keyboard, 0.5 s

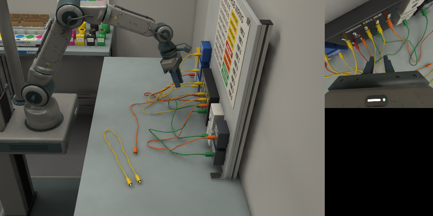R 104 789 1268, 35 93 -13, -34 -1 -94, 28. Base. Camera 968, 3 59 81, 100 -4 0

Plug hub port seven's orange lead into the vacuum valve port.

> a81 f26 s113 k4 e30 l5
